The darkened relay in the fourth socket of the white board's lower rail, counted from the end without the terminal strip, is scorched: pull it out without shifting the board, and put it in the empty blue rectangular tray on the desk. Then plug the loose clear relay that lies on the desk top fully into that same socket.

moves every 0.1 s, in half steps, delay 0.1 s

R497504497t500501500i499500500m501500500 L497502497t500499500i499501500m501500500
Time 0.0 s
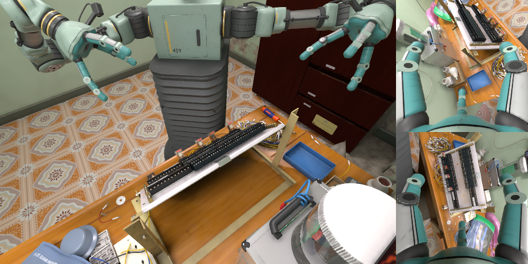C548 R447564364575562479492477403142t500418647i571541647m429541647e363575408 L581569361435561454448509585142t500582647i571459647m429459647e631571442

R498504494t500509500i492496500m508496500 L493502498499500498500t500491500i492505500m508505500
R498506488t500512500i490494500m510494500 L486502499496502493500t500488500i490506500m510506500
R500514479501500502500t500511500i491494500m509494500 L470502502491506484500t500489500i490506500m510506500
R506520466503502503500t500508499i491495499m509495499 L453502503487512472500t500492500i491505500m509505500
R511528457504502505500t500506500i491495500m509495500 L434504506482516463500t500494500i490505500m510506500
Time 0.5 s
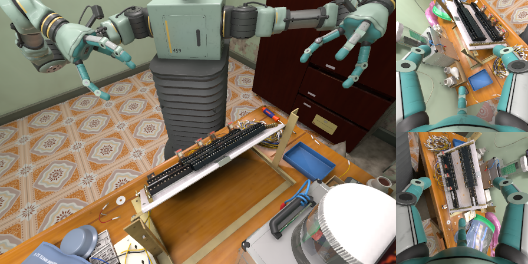C548 R447566362575563479492477403123t500430647i560535647m440535647e364575408 L578569362438563453450514585123t500570647i560465647m440465647e631571441

R517534449505504506500t500505500i491495500m509495500 L420508508481518456500t500495500i490505500m510506500
R520538446505504506500t500506500i490494500m510494500 L413512508480522452500t500495500i490505500m510505500
R526538447504504507500t500507500i490494500m510494500 L410518508480524449500t500493500i490506500m510506500
R530538449504504507500t500508500i490494500m510494500 L410520505482526447500t500492500i490506500m510506500
R535538452504504507500t500508500i490494500m510494500 L413522500483526449500t500492500i490506500m510506500
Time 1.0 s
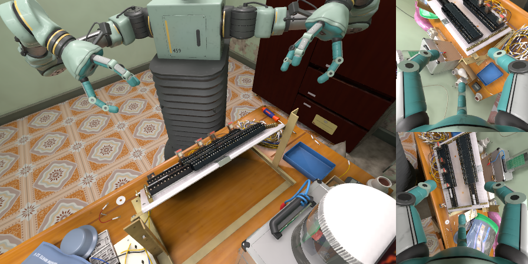C548 R452573351571567480491480402095t500440647i546527647m454527647e369576402 L561571364454574451474541587095t500560647i546473647m454473647e629568431

R539538456505504506500t500508500i490494500m510494500 L417520492486526449500t500492500i490506500m510506500
R542538459505504506500t500508500i490494500m510494500 L418518480489528449500t500492500i490506500m510506500e449464381
R544538463504504507500t500508500i489494500m511494500 L414516473490528448500t500491500i490506500m511506500
R547536466504504507500t500511500i489494500m511494500 L409520467493530448500t500490500i489506500m511506500
R549536469504504507500t500512500i489494500m511494500 L401528466496530449500t500488500i494504500m505503500
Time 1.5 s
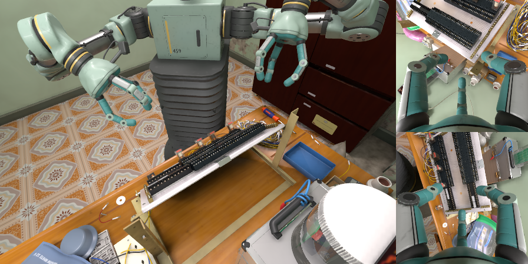C548 R461581343567572480489483402065t500452647i532518647m468518647e378576395 L544576361475583450511554584064t500548647i532481647m469482647e619563403

R552534472504504505500t500512500i489494500m511494500 L393538470497530450500t500488500i495503500m505503500
R555534475502504506500t500512500i489493500m511493500 L390550478498530452500t500487500i497502500m503502500
R556534479504504505500t500512500i489494500m511494500 L389562487501530455500t500495499i493504498m507504498e376436409
R558532482502504506500t500512500i495497500m505497500 L394574498504528458500t500483494i477513489m523513489e369432425
R558532482504504505500t500513499i495497499m505497499 L400582509505526459500t500496499i496502499m504502499e362440433
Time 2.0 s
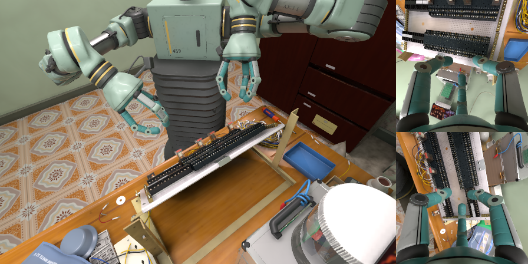C548 R473588337563575481487486402029t500471647i516510647m484510647e388576388 L521586357496587452548544576040t500532647i523487646m477487646e594551377

R560532484502504506500t500510500i498499499m502499499 L407592521506526461500t500486496i487508494m513508494
R561530485504502505500t500509496i485491492m515491492 L417598529507526462500t500504503i512493505m488493505e350474446
R563528488502502506500t500502500i499499500m501499500 L429604539510526463500e349486455
R562528490502502506500t500506497i492495496m508495496 L441606548510526463500
R560526494502504506500t500515493i485491489m515491489 L455602552511524464500
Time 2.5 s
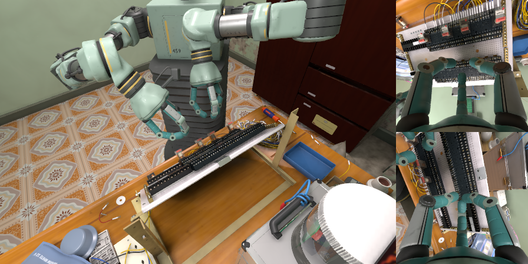C548 R487595335559578481486487402008t500484645i508505644m492505644e399577383 L504606363514588455572522565033t500526646i521488646m479488646e563544364

R554524493t500500501i501500500m499500500e544506487 L465594551511522467500
R545518494503502503500t500505498i492497496m508497496e532502491 L478576542511518473500
R532514494t500495504i507506505m493506505e522502495 L486554530507514481500
R516510494 L493532516505508490500
L495514507
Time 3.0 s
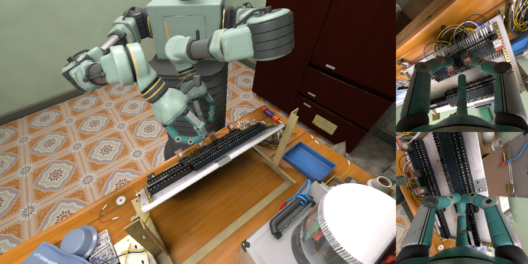C548 R497599334557580482484489402004t500488645i508504644m492504644e409578380 L498623373527586457584501555039t500528647i524486646m476486646e538550359

R502504496
Ri502501500m498501500 L499504498502500499500
L497504497
hold
hold
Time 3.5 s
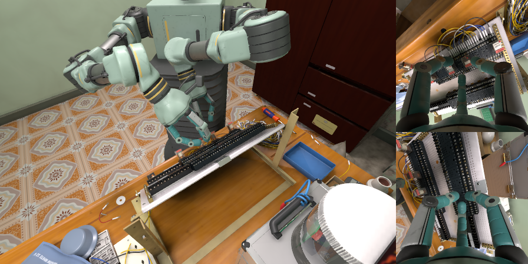C548 R497599334557580481484488402014t500485647i513508647m487508647e410578379 L498624374527586458584500554039t500528647i524486646m476486646e536551358

R500506494 L499504496
R502512493 L502508493
R505522488 L507514486
R509532482499500498500 L512520480e501490504
R510538481 L514524473499500498500e501484504
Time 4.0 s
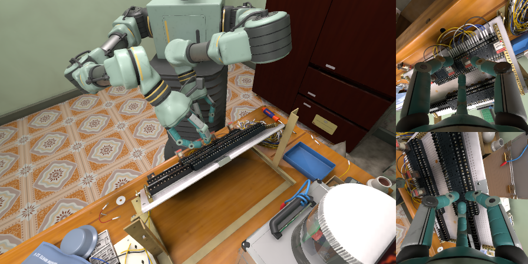C548 R498601333557580481484488402015t500485647i513508646m487508646e410579379 L499625373527587458584500554039t500528647i524486646m476486646e537551358

R508538485 L515526471e505482503
R504534492 L513526476
R500530494 L512522477
R499530496 L510520481
R502532496 L510520481
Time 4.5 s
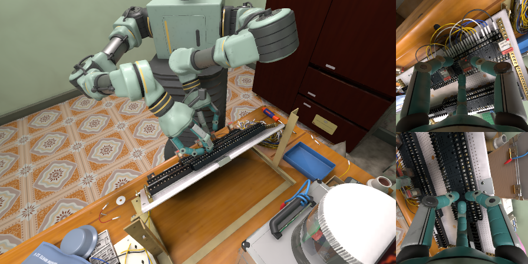C548 R499607331557580481484488402012t500485647i513508646m491505644e411583379 L502630368528586457584499554039t500528647i524486646m476486646e540551358

R502530496m494504504 L509518482
R502532496m492505505 L506514485
Ri498500500m490505506 L504510489
Ri496499501m488506507
Rm487506508
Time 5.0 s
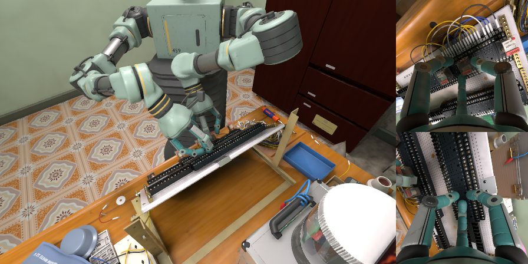C548 R498608332558579479484486402012t500485647i517509646m493505643e410585380 L503632365528586457584500554039t500528647i524486646m476486646e542553358

Ri495499501m485507508
R506530495i494499500m484508508
Rm482509508
Ri493498499m481509508
Rm479510508
Rm478510508 L502506493
Ri492498498m477511508 L502508490
Rm476511508
Ri492497498m475512508
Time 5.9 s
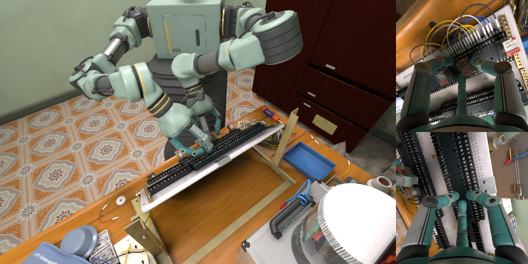C548 R498608332559578479484486402012t500485647i515509648m492505644e410585380 L503632365528586457584499554039t500528647i524486646m476486646e543553358

Rm474512509
Rm473513509
Ri492496497m473514508 Lt500499500
Rm472515509 Lt500495500i496502500m504502500
Ri492495497
Rm471516509 Lt500495500i496502500m504502500
Ri492494496m470516509 Lt500500499i496502500m504502500
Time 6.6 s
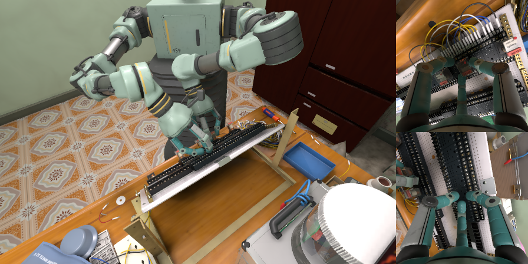C548 R498608332559578479484486402013t500485647i514509648m490505644e410585380 L504633365528586457584499554033t500524647i521488646m479488646e543553358

Rm469517509 Lt500500499i496502500m504502500
Li496503500m504502500
Rm468518509 Li496503500m504503500
Ri492493496m467519509 Lt500500501i496503500m504503500
Ri491493495m466519509 Lt500492497i490506495m510506495
Rm465520509 Lt500477489i473515481m527516481
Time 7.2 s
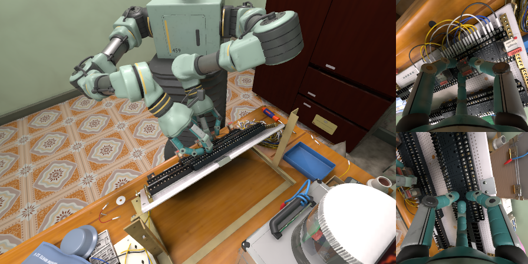C548 R498608332559578479484486402013t500485647i514509647m490505644e410585380 L504633365528586457584500554026t500525647i517490647m483490647e543553358

Ri491492495 Lt500465478i462522464m538523464
Rm464521509 Lt500463475i465524463m534523464
Lt500462474i472524470m529524469
Rm464522509 Li473525471m528524470
Ri491491494m463522508 Lt500463475i474525471m527525470
Rm463523508 Li474526471
Rm462523508
Ri491490494
Rm462524508 L499500498i475526471m526526470
Ri491489494 L497498500
L497496503i476527472m525526471
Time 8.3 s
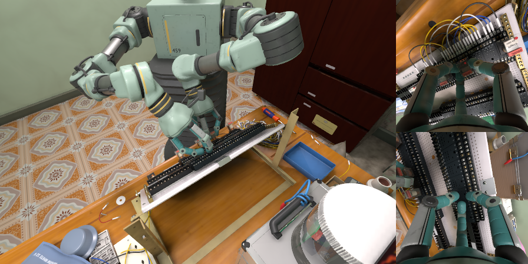C548 R498608332558579479484486402013t500485647i514509647m489505644e410585380 L504633365528586457584500554012t500522645i505492642m494492642e543553358

L494494505
Ri491489494 L492490509
Ri491488494m462525509 L489486512t500462474i477527473m524527472
L488484513t500464477i470523466m531523466
Rm463526509 L491494505
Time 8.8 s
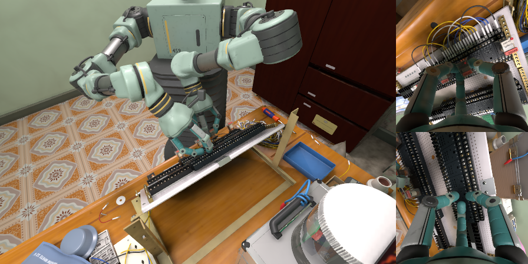C548 R499608332558579479484486402013t500485647i514509647m489505644e410585380 L503631367528586457584500554012t500523645i505492642m494492642e542552358

Rm463525508
hold
L500504494
Ri490487494
hold
Rt500499500i491488493m462526507
R502534490t500496500i494489494m459528506 L497502497
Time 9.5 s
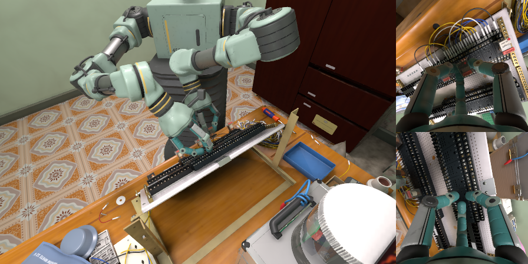C548 R499608332559578479484486402013t500485647i513508647m489506645e410585380 L502630367528586457584500554012t500522645i504491642m494491642e541551358

R502530490i495490494m458529506 L496500501
R501524489 L492490506
R500514487i496491495 L489480512501498502500
R498504488i496493496 L488460510500496503500
R497490487i504506503 L492442506498492507500
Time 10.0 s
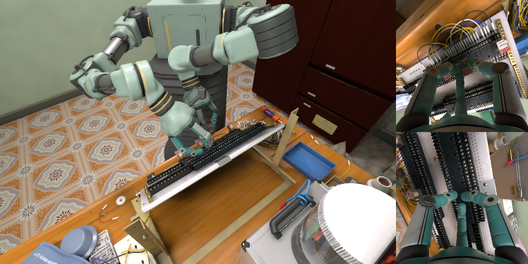C548 R499607333558579481485487402016t500481647i510500642m483508645e411584380 L501627369528586457584500555012t500522645i504491642m494491642e539550359

R492480491i506509505 L505418496496486514500e532440520
R488470495i506509505m474524503 L518400487494480518500e562434526
R479470500500502500500m483520501 L533388483494476521500
R467476504500504500500i502503501m497512500 L543384482494474524500
R454486508502508499500m513497500 L555386488494474524500
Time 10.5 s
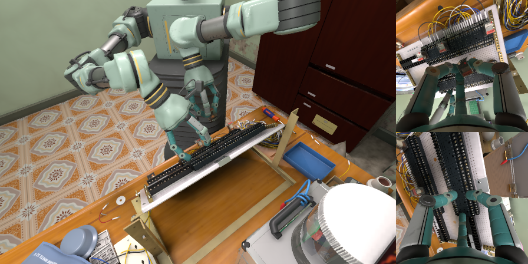C548 R496601333557580481483488402047t500481647i516508647m452531651e410580380 L504607368523588458575511565012t500522645i504491642m494491642e549539363

R443496507502510499500m527482497 L564390493494474524500
R436506502503512500500m527479496e442508521 L575398499494474524500
R433512499503512500500m520483495 L584406503495472525500
R433516499503514500500 L593416508496470527500
R433518499503514500500 L601426511496468527500
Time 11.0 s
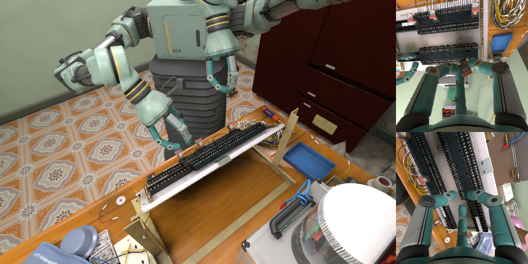C548 R484601335555580477475489404025t500481647i517510647m481512648e399581383 L520583367515589458557527577012t500522645i504491642m494491642e576529376

R433520499503514500500 L608438516496466529500
R436520499503514500500 L615452518497462531500
R436524499504516499500 L619466517499460533500
R436526499504516499500 L622478512500458534500
R436530499504516499500 L623492503501456536500
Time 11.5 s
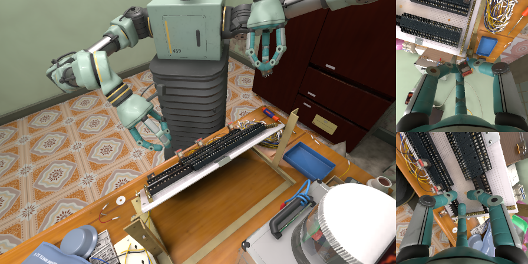C548 R470605335553580472464491407023t500481647i517510647m483510647e388583389 L545571371504591459526539588012t500522645i504491642m494491642e605535396

R438530500503516500500 L623506493501454538500
R440534501502518499500 L618526484504454539500
R440536501502520499500e456526537 L611544477505454537500
R442542499503520497500e457528539 L600564473506456535500
R445546500503520497500 L588580468506458535500
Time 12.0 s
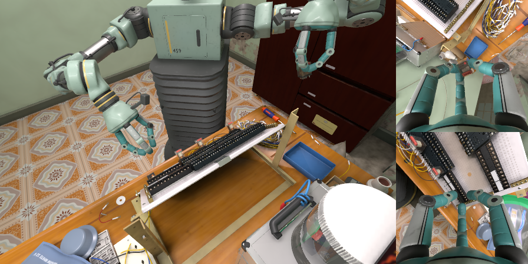C548 R457611336549580467452493413023t500481647i517510647m483510647e379588396 L571575369491592461483537591012t500522645i504491642m494491642e624557417

R450550500503522497500 L574598464506460532500
R456554501503522497500 L563608460507464530500
R462556501503524497500 L549614459509466526500
R467562502502522496500 L538618458508468525500
R474564504502524496500 L526622457508472522500e503556550
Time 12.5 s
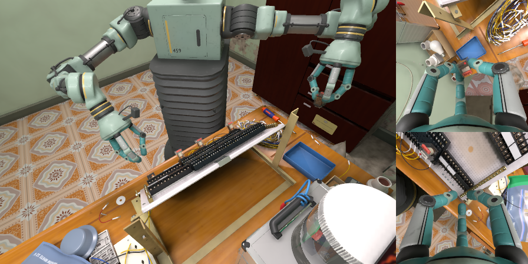C548 R447622337545580460438496422023t500481647i517510647m483510647e372596403 L586597361480591462450524583012t500522645i504491642m494491642e629575431

R481566503502522496500 L519624455507474520500e501552541
R488566502502522496500 L512626456507476520500
R493570501502522496500 L505626454508476519500
R498566501500520497500 L501620457507478518500
R501562502500518497500 L498610460507482515500e502494506
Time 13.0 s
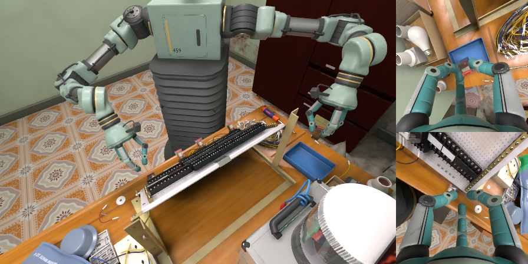C548 R444636338540579454425499433023t500481647i517510647m483510647e371605409 L590624352474589464432509573012t500522645i504491642m494491642e630581435

R503548500500514497500 L496588467505486512500e502492506
R503536500500510497500 L495564475504490507500e501496504
R502522499 L496536485e502508514
Le504508523
L497508497
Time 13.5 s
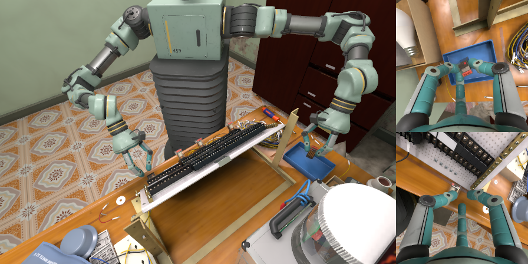C548 R445644338537579451420500440023t500481647i517510647m483510647e372612412 L590639347471589464425502566012t500522645i504491642m494491642e629577430

hold
hold
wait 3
R495506494 L495502497
L493502498
hold
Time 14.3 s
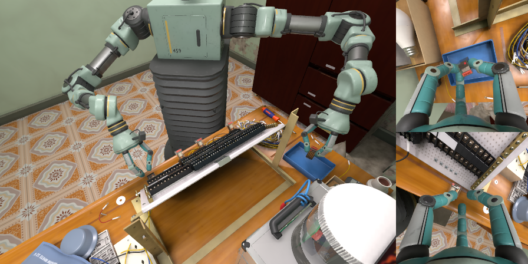C548 R445644338537579451420500440023t500481647i517510647m483510647e372612412 L590639347471589464425503566012t500522645i504491642m494491642e629577429

hold
hold
Rt500483500i497498500m504498500
Rt500477500
Rt500477500m503498500
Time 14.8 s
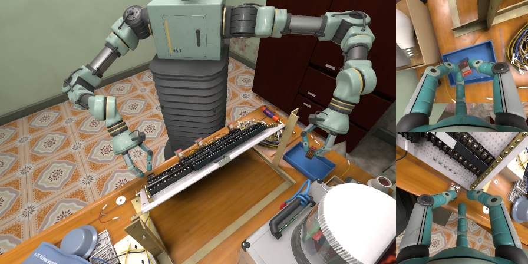C548 R444644338537579451420500440026t500473647i516509647m485509647e372612412 L589639347471589464425503566012t500522645i504491642m494491642e629577429

hold
hold
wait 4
R499510496 L497508497
R502516493 L497516497
R505528490 L497530497
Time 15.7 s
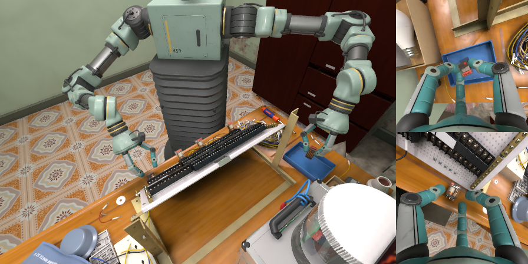C548 R444645338537579450420500440035t500456647i514508647m487508647e372612412 L589639347471589464425503566012t500522645i504491642m494491642e629577429

R505536488 L499540496
R507542489 L497548497e504504517
R505538490 L497548497e504500515
R502534493 L497542497e504500517
R499528496 L500532497
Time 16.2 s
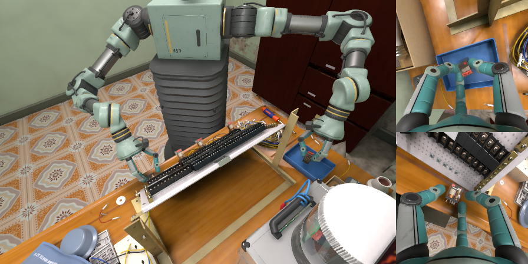C548 R446651336537579451420500440035t500455647i514508647m487508647e375615412 L589647347471589464425502567012t500522645i504491642m494491642e629576427

R497522497 L499522498
R497514497 L499514498
Rm498501501
Rm496502502
Rm493502503 L497504497
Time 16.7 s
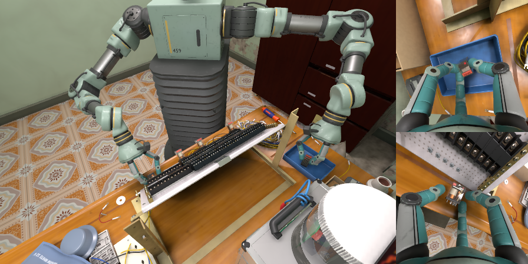C548 R446654336537579450420500440033t500455647i514508647m489507645e375617412 L589651347471589464425503566012t500522645i504491642m494491642e628576426

R499508496m490503504
Rm488504505
Rt500504500i496498500m501499501 Lt500472484i476518476m525519476
Rt500505500m503498501 Lt500490496i491507494m510507494
Rt500505500i495497500 Lt500501500i501500500m499500500
Rt500506500i495497500m503498501 Lt500502500i502499500m498499500
Rt500506500i495497500m503498501 Lt500503500i502499500m497499500
